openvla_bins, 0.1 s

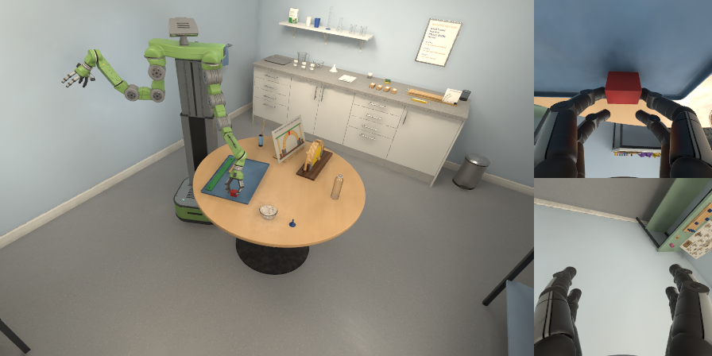R -1305 -638 1969, -73 63 28, -12 29 -95, 126, tips 18 -74 147, 18 74 147, -18 74 147, -18 -74 147. L -227 93 1963, -21 97 11, 95 22 -20, 42, tips 18 29 147, 18 -29 147, -18 -27 146, -18 27 146. Base. Camera 1332, 6 -79 -61

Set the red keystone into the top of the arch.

128 128 128 128 128 128 255 128 128 128 128 128 128 128 128 128 128 128 128 128 128 128 128 128 128 48 128 122 125 128 135 123 128 136 124 128 121 124 128 128 128
